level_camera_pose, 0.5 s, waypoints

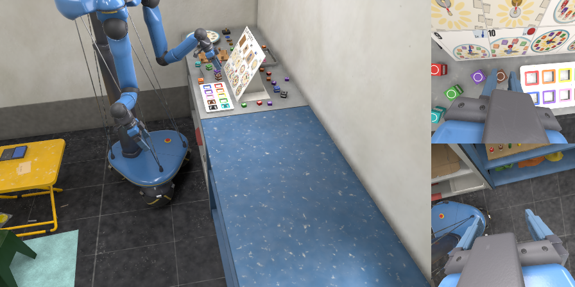R -388 1111 1385, 43 90 6, 14 0 -99, 94. L -22 1018 1974, 43 90 -3, -8 1 -100, 27. Base. Camera 1884, -3 63 77, 100 4 0
R403778596543590506514500401094 L495755744543590497492501400027 B500500500

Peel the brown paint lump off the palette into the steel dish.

L487759696544590504508500400027
